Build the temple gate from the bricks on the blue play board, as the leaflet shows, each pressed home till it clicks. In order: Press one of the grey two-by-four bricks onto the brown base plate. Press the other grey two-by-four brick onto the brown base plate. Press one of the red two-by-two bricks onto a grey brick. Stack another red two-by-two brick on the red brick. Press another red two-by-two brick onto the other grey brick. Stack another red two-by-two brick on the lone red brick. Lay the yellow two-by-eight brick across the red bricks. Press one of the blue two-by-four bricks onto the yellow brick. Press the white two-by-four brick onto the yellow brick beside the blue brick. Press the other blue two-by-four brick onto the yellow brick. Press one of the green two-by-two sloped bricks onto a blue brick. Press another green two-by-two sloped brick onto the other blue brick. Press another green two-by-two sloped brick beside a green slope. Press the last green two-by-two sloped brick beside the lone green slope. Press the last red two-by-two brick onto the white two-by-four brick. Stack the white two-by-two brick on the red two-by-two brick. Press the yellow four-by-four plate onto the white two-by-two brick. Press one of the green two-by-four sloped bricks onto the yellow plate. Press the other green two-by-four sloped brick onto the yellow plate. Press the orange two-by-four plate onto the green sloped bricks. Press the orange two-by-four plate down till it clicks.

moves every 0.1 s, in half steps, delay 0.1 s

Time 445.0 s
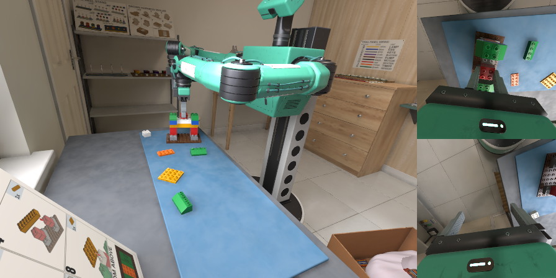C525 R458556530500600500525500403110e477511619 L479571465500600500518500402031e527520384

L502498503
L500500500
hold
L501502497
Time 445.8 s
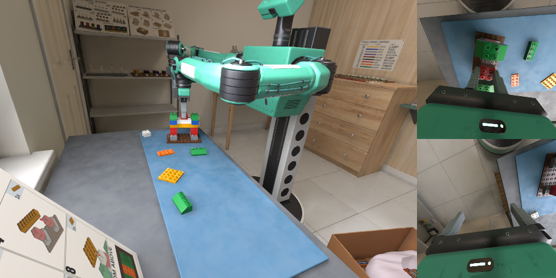C525 R458556530500600500525500403110e477511619 L479572465500600500517500402031e526520385

hold
hold
L503508498500500500500
L503500498
L504498499
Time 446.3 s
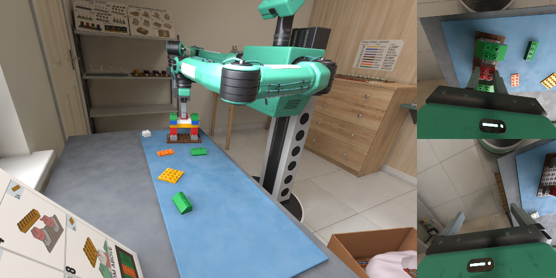C525 R458556530500600500525500403110e477511619 L479572465500600500517500402031e526521385

L504498499500500500511
hold
hold
L502498499
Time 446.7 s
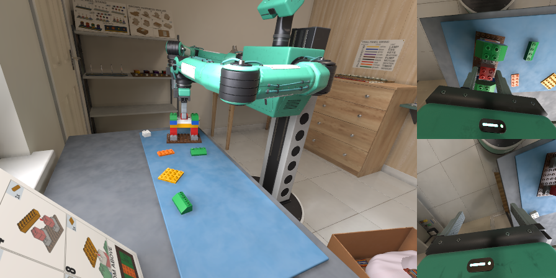C525 R458556530500600500525500403110e477511619 L479572465500600500517500402042e527521384

L502496499
L502482499
L500466500
L493460500500496500500
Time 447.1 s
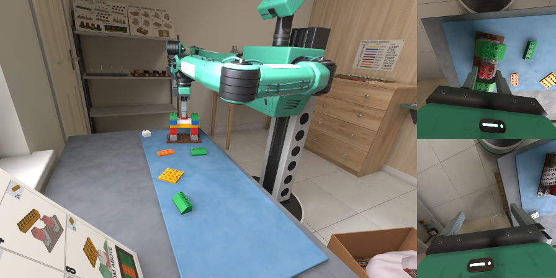C525 R458556530500600500525500403110e477511619 L479569465500600500517500402042e526520385

L479464502500492500500
L458478502500486500500
L436494504500480500503e479488533
L412502505499472503500e470492549
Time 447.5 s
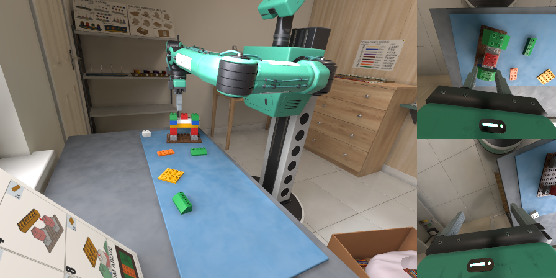C525 R458556530500600500525500403110e477511620 L471563466501600500526500403042e524516387

L396504507499468503500e464500562
L393512506500466500500
L397520504501466502500
L413536503499472503500
